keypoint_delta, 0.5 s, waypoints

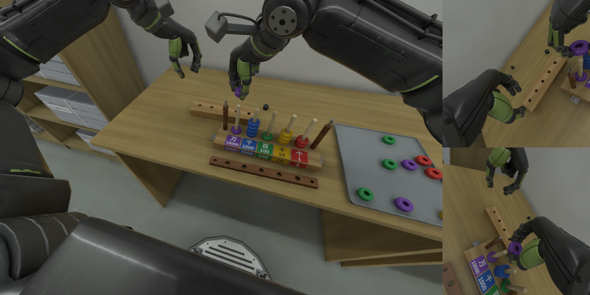R 48 234 381, 0 100 3, -30 -3 95, 26, tips 15 25 124, 23 65 125, 5 69 125, -10 43 55, -22 41 51. L -98 223 469, 2 100 2, -66 3 -75, 32, tips 15 -23 124, 24 -70 125, 6 -71 126, -10 -40 66, -21 -40 59. Base. Camera 1224, 0 78 62, 100 0 0

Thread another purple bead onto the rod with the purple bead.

R497547499495499513503500485t501514497i499495498m501493497r500499500l500500500 L501500500t500500500i500499500m500500500l500500500 B500500500
